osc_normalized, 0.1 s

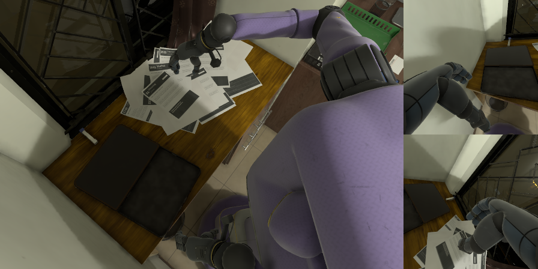R 308 -544 438, 0 1 -100, 97 -25 0, 42, tips 17 12 106, 26 70 107, 7 70 107. L 326 -40 340, -15 -31 -94, -99 -2 16, 83, tips 17 11 104, 26 -92 107, 7 -92 107. Camera 364 -20 1124, -10 -39 -92, -99 13 6

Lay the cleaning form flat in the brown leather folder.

[0.003, -0.131, -0.039, 0.009, 0.007, -0.077, 0.13, 0.000, 0.007, 0.000, 0.000, -0.023, 0.000, 0.000, -0.023, 0.000, -0.029, 0.013, -0.046, -0.102, 0.023, 0.040, -1.00, 0.000, 0.000, 0.000, 0.000, 0.000, 0.000, 0.000, 0.000, 0.000]
